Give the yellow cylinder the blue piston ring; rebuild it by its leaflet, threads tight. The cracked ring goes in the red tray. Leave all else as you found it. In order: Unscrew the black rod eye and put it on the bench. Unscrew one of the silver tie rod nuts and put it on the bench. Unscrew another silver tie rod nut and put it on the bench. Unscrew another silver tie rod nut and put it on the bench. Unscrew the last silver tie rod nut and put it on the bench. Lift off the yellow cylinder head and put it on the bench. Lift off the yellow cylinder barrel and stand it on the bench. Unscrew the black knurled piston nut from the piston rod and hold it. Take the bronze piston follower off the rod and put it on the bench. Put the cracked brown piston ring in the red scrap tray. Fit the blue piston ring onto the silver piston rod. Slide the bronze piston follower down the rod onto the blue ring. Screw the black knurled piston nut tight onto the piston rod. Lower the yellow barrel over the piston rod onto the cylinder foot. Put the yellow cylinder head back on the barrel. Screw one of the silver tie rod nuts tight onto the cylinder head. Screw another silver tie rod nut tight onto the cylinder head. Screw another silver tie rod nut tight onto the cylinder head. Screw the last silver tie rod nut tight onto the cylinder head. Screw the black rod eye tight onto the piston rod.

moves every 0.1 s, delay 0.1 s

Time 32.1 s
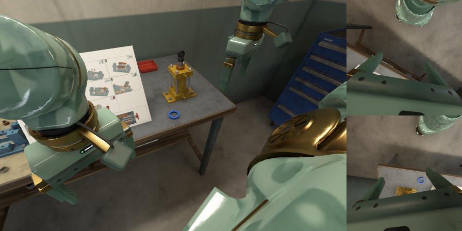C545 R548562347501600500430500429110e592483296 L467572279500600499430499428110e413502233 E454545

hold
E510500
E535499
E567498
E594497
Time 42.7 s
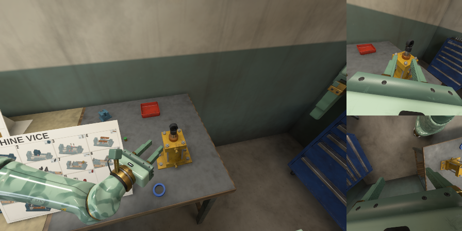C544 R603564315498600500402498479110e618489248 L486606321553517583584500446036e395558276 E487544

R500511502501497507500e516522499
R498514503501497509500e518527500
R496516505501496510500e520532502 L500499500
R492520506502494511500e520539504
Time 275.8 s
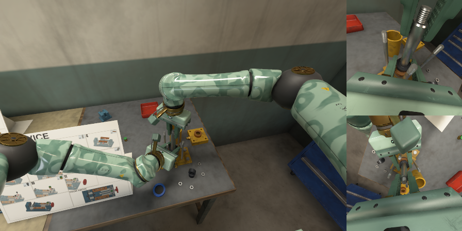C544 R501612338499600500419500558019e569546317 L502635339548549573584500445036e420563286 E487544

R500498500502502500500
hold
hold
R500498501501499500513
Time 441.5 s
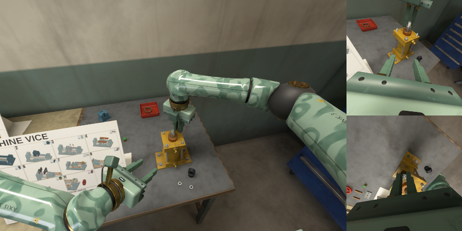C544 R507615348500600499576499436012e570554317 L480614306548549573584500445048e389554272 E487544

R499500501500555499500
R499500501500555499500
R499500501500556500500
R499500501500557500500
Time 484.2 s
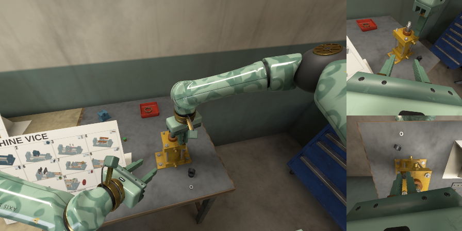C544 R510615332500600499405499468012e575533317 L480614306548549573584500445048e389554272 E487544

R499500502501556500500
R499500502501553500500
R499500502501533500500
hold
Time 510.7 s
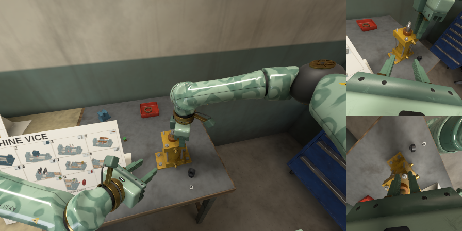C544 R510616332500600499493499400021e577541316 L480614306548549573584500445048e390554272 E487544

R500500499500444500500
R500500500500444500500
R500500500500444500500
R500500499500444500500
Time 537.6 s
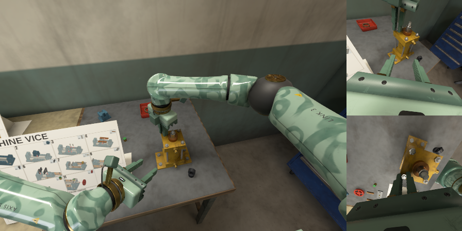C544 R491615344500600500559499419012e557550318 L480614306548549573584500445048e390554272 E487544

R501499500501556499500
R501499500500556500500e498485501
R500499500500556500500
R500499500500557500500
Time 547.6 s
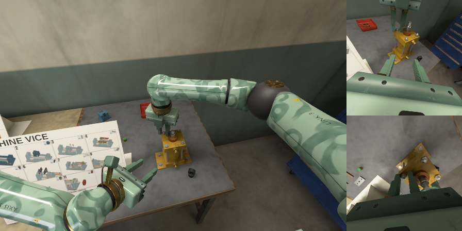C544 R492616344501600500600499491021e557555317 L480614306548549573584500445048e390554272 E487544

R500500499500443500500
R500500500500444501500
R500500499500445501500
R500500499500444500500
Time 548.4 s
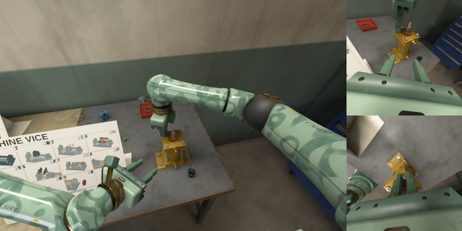C544 R492616344500600501528499596012e557562315 L480614306548549573584500445048e390554272 E487544

R500500499500504500500
R500500499500524500500
R500499499500546500500
R500499499500555500500
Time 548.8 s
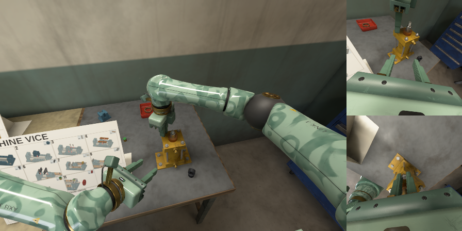C544 R492616344500600501552499586012e557561315 L480614306548549573584500445048e390554272 E487544

R500499499500556500500
R500499500501556500500
R500499500501556499500
R500499500500557499500
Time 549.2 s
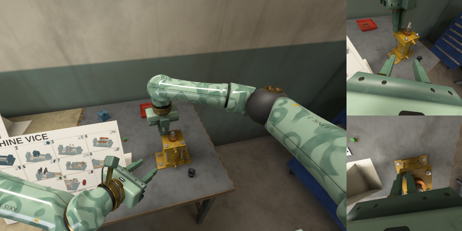C544 R492616344500600501600500505012e557556317 L480614306548549573584500445048e390554272 E487544

R500499500500556499500e498485503
R500498500500557499500
R500498500501556499500
R500498500501556499500
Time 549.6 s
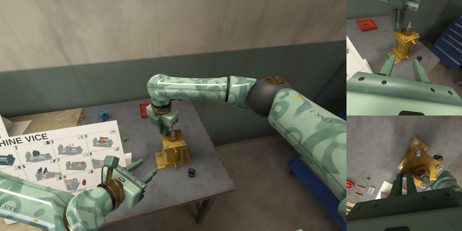C544 R492616344501600500576499435012e557552317 L480614306548549573584500445048e390554272 E487544

R500498500501557500500
R500498500500556500500
R500498500500556500500
R500498500500556500500
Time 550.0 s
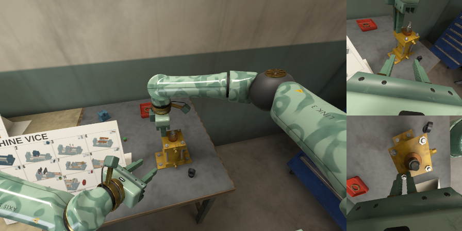C544 R491616344500600499499499400012e556547318 L480614306548549573584500445048e390554272 E487544

R500497500500557500500
R500497500501556499500e497484500
R500497500501556499500
R500497500500556500500
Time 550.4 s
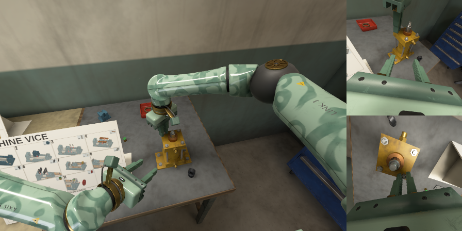C544 R492616344500600500422500437012e555542318 L480614306548549573584500445048e389554272 E487544

R500497500500557500500
R499497500501556500500
R499497500501557500500e493483499
R499497500501556500500
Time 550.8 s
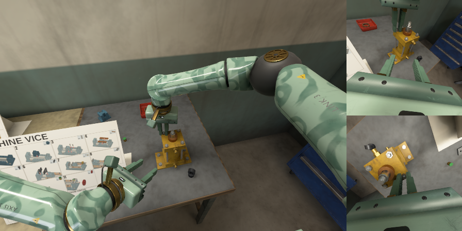C544 R492616344500600499405500530012e552535318 L480614306548549573584500445048e389554272 E487544

R499496500501551500500
R499496500501531501500
R499496500501511501500
hold
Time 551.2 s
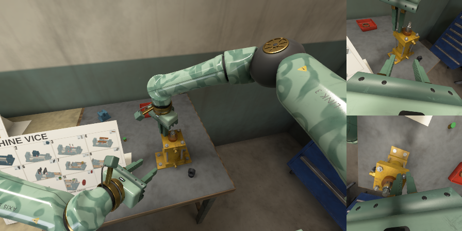C544 R492616344500600500431500572012e551531318 L480614306548549573584500445048e389554272 E487544

R498496500500500500500
hold
hold
R498496500501499500510
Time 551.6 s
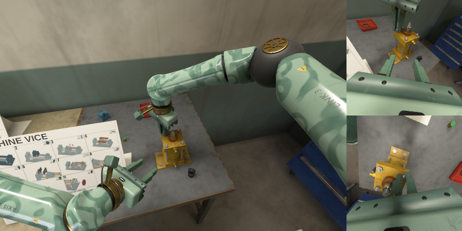C544 R492616344500600500431500573012e551531318 L480614306548549573584500445048e389554272 E487544

R498496500501499501509
R499497500
hold
R501500500499496500500
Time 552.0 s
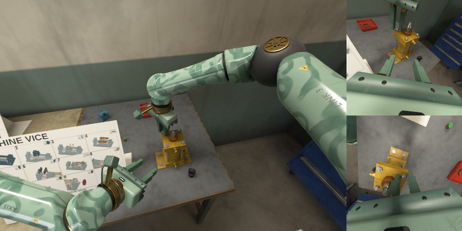C544 R492615344499600501431499572021e551531318 L480614306548549573584500445048e390554272 E487544

R500500499499476499500
R500500499500454499500
R501500499500445500500e507511501
R501500499500444500500
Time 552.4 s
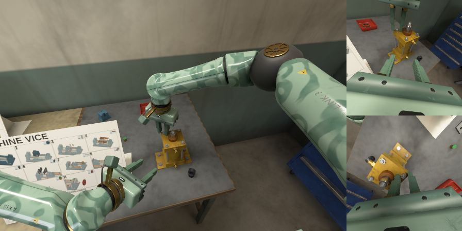C544 R492616344500600500403500523021e553535318 L480614306548549573584500445048e390554272 E487544

R500500499500443500500
R500501500499444500500
R501500500499444500500
R501500499500444500500
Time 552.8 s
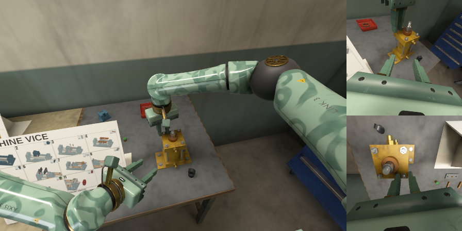C544 R492616344500600499414500448021e555540318 L480614306548549573584500445048e390554272 E487544

R500500499500444500500
R500500499500443500500
R500500499500444500500e501508500
R501500500500445500500
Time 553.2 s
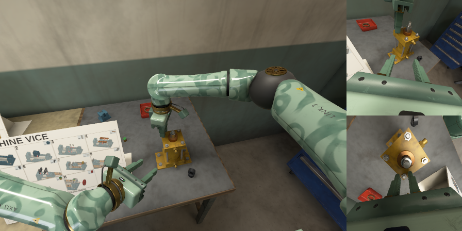C544 R492616344500600500485500401021e556546318 L480614306548549573584500445048e390554272 E487544

R500499500500444500500
R500500499500443500500
R500500499500444500500
R500500499499444500500
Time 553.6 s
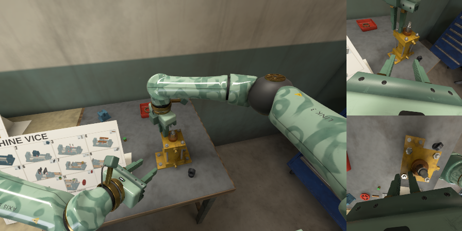C544 R492616344501600500566499425021e557550318 L480614306548549573584500445048e389554272 E487544

R501500499499444500500
R500500500500444501500
R500500500500444501500
R500500499500444500500
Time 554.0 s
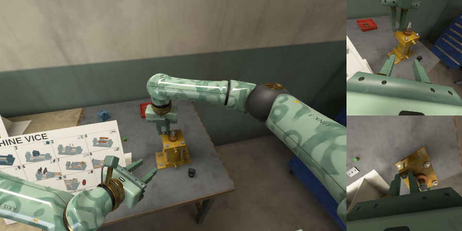C544 R492616344501600500600499502021e557555317 L480614306548549573584500445048e390554272 E487544

R500500499500444500500
R500500499500444501500e501506498
R500500499500444501500
R500499499500447501486
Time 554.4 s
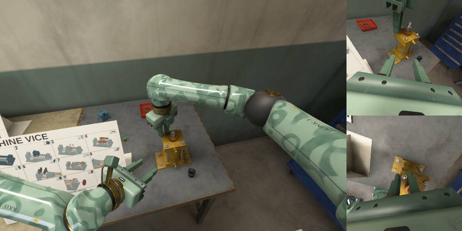C544 R492616344500600501563499578021e557559316 L480614306548549573584500445048e390554272 E487544

R500500499500467500500
hold
R500500499500499500500
R500500499500504500500
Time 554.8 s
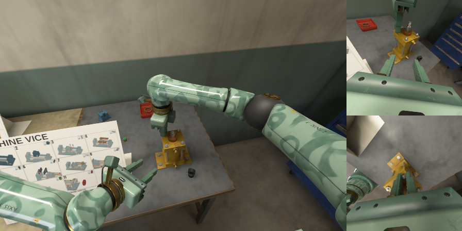C544 R492616344500600501527499596012e557562315 L480614306548549573584500445048e390554272 E487544

R500500499500524500500
R499499499500546500500
R500499499500554500504
R500499500500556500500
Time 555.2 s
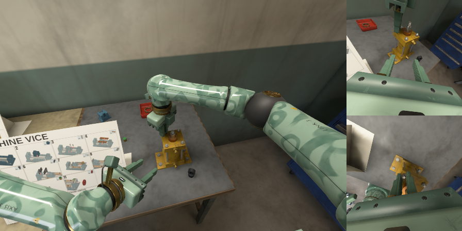C544 R492616344500600501568499573012e557560316 L480614306548549573584500445048e389554272 E487544

R500499500500556499500
R500499500500556499500
R500499500501556499500
R500499500501556499500
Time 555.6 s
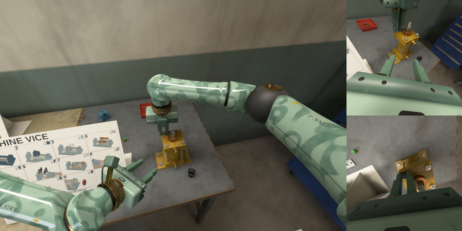C544 R492616344501600500599499485012e557555317 L480614306548549573584500445048e390554272 E487544

R500498500501556499500
R500498500500556500500
R500498500500555500500e499486502
R501498500501555499500
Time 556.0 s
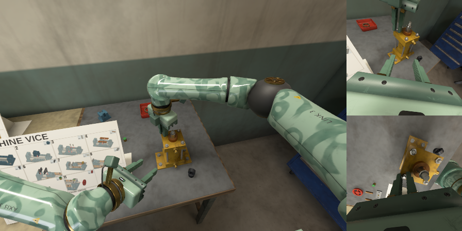C544 R491616344500600500561500421012e557552317 L480614306548549573584500445048e390554272 E487544

R501498500501555499500
R501497500500556500500
R501497500500556500500
R500497500500556500500
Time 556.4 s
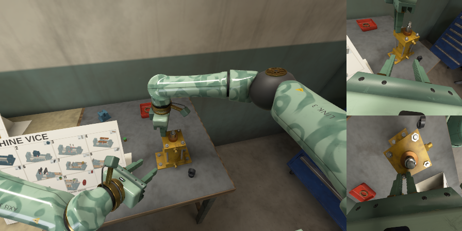C544 R492616344500600499479500402012e557547318 L480614306548549573584500445048e390554272 E487544

R500497500500555499500
R500497500500555499500e496483500
R500497500501556500500
R500497500501556500500
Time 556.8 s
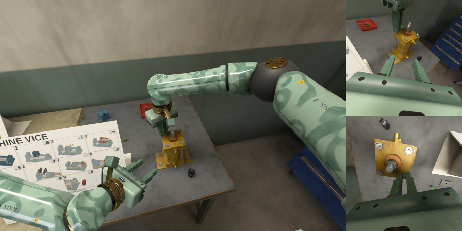C544 R492616344500600499408500461012e555539318 L480614306548549573584500445048e390554272 E487544

R500496500501557500500
R499496500501555500500
R499496500501555500500
R499496500501555500500e491483498
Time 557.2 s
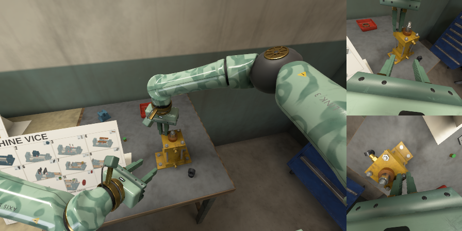C544 R492616344500600500407500535012e553535318 L480614306548549573584500445048e389554272 E487544

R499496500501556501500e492480497
R498496500501553501500
R498496500500532500490
R498496501500512501493
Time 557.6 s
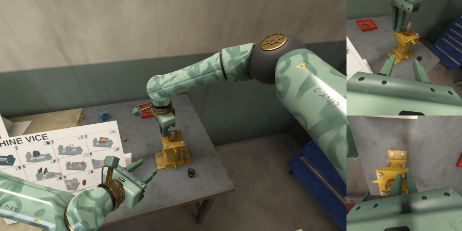C544 R492617344501600500458500591014e549529317 L480614306548549573584500445048e389554272 E487544

hold
hold
hold
hold
R498496501501500500510
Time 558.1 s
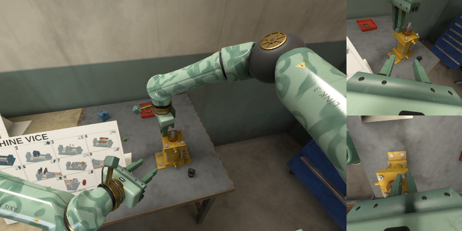C544 R492617344500600500463500593014e549528317 L480614306548549573584500445048e389554272 E487544

R498496501501500500507
R500500499500499500500
hold
R501495499500495500500
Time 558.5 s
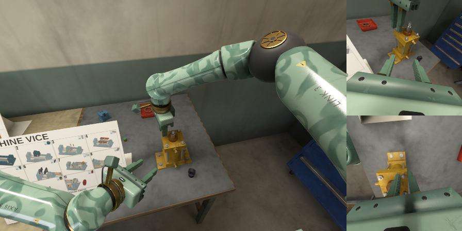C544 R491616344500600500463500593021e549528317 L480614306548549573584500445048e390554272 E487544

R500485499500488500500
R500478498500477500500
R502476495500463500500
R503479490500454500500
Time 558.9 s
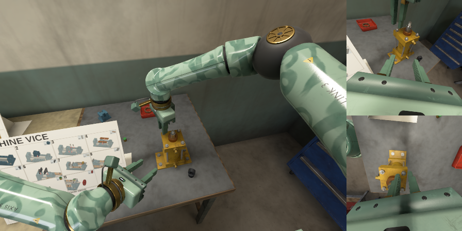C544 R492610344500600500445500584021e551526317 L480614306548549573584500445048e390554272 E487544

R505483483500452499500
R506488478499451499500
R506494476499451499500
R505502477499453500500
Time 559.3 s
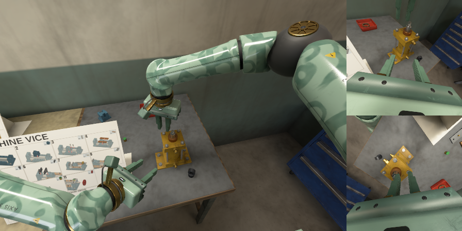C544 R494602336500600500401500516021e560526317 L480614306548549573584500445048e390554272 E487544

R504508481499456500500
R503513487500461499500
R501517493500464500500
R501517498499473500500
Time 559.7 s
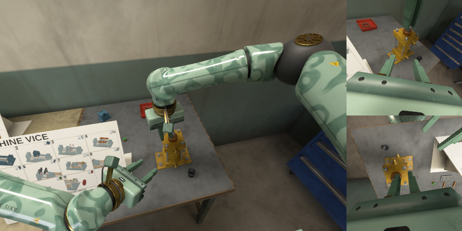C544 R495605329500600500409500458021e563531318 L480614306548549573584500445048e389554272 E487544

R501515500500486500500
R500510500500494500500
R500504499
hold
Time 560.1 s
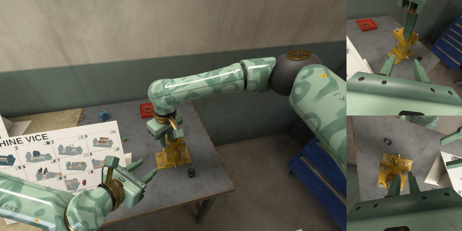C544 R495612329500600500424500435021e563537318 L480614306548549573584500445048e390554272 E487544

hold
hold
hold
R500502500500488500500
R500504500500477500500
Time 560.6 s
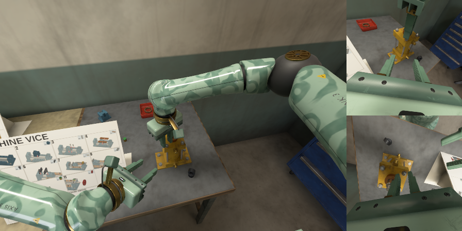C544 R495612329500600500426500433021e563537318 L480614306548549573584500445048e390554272 E487544

R500505500501475500500
R500505500501478500500
R500507499500487500500
R500508499
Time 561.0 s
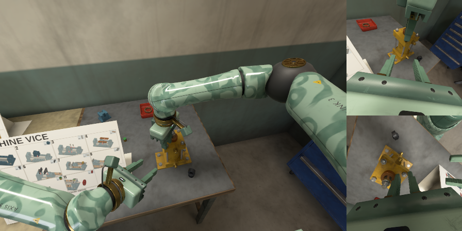C544 R495615329500600500453500412021e563541318 L480614306548549573584500445048e390554272 E487544

R500505500
R500501500500500500487
hold
R500500499
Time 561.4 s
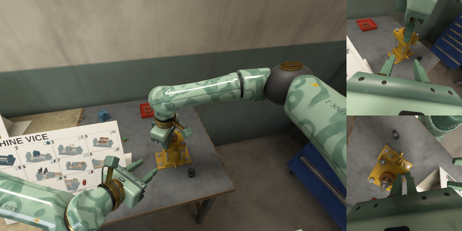C544 R495616329500600500454500411012e563543318 L480614306548549573584500445048e390554272 E487544

hold
R500500499500500500495
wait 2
R500500499500524501500
R500500499500548501504
R500500499500557500500
R500500499500554500500
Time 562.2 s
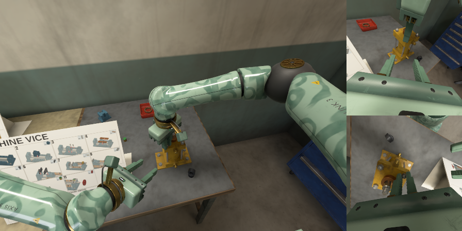C544 R495616329499600500426500432012e563541318 L480614306548549573584500445048e390554272 E487544

R500499500500533500490
R500499500500512500493
hold
hold
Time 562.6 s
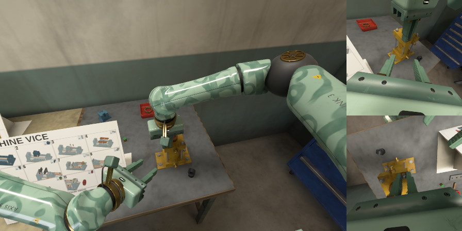C544 R495617329500600500403500478014e561537318 L480614306548549573584500445048e390554272 E487544

hold
hold
R500499500500500500510
R500499500500500500507
hold
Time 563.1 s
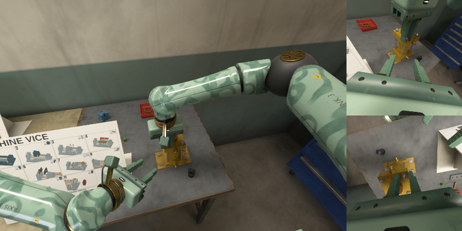C544 R495616329500600500403500478023e562537318 L480614306548549573584500445048e390554272 E487544

hold
R500492499500498500500
R500479499500494500500
R501472499500490500500
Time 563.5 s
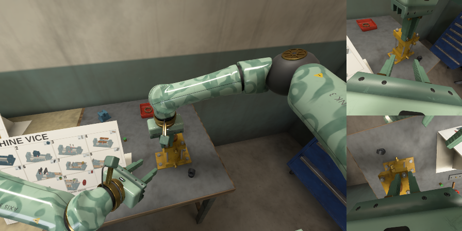C544 R495614329500600500403500475021e562537318 L480614306548549573584500445048e390554272 E487544

R502474498500488500500
R507481497500487500521
R515493494500487500500
R523507490500485500500
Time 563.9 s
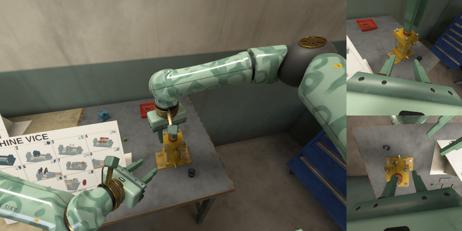C544 R497604328500600501409500458042e565531318 L480614306548549573584500445048e390554272 E487544

R530520486500479500500
R533530485500475500500
R533538485499473499500
R529542487499473499500
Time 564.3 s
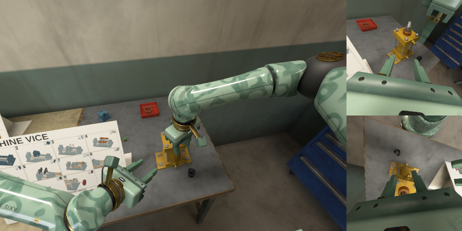C544 R510614322499600501429500430042e577537316 L480614306548549573584500445048e389554272 E487544

R524545489500473500500
R518542491500476500500
R510533495500482500500
R505525498501487500500
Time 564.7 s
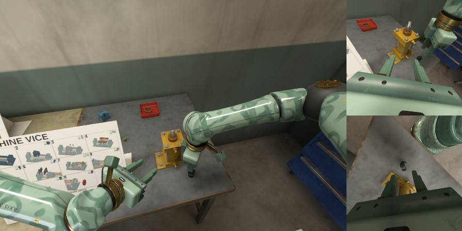C544 R520633317499600499460499408042e586551313 L480614306548549573584500445048e389554272 E487544

R502519499501493500500
R500511499500497500500
hold
hold
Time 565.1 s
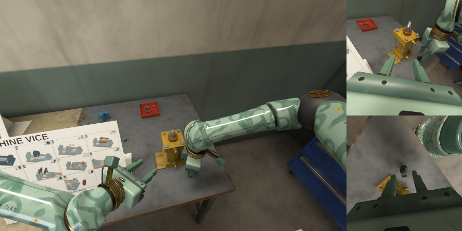C544 R520640317499600500470500405042e586557312 L480614306548549573584500445048e390554272 E487544

hold
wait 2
R500507501500502500500
R500514502500503500500
R500516502
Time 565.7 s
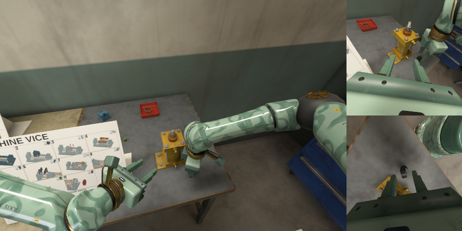C544 R520642318499600500468500405042e586558312 L480614306548549573584500445048e390554272 E487544

R499514501
R500508500
R500502499
hold
